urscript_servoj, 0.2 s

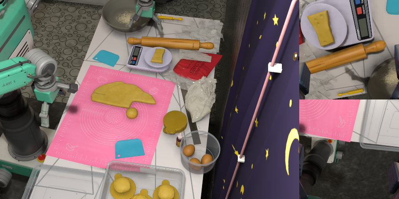R joints 151 33 52 122 -45 -71 64, 357 -180 290, 0 0 -100, 0 -100 0, 116. L joints 147 31 9 101 -39 -54 -72, 499 412 172, 0 -1 -100, -100 -4 0, 116. Torso joints 222. Base. Camera 877 -856 1340, -17 60 -78, 96 27 0
servoj([2.6413, 0.5684, 0.9145, 2.1244, -0.7844, -1.2439, 1.1151]) # right
rq_move(0) # right
servoj([2.5693, 0.5473, 0.1585, 1.7549, -0.6878, -0.9369, -1.2495]) # left
rq_move(0) # left
set_torso([0.222])
set_base([0.000, 0.000, 0.0000])

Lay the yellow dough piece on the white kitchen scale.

halt
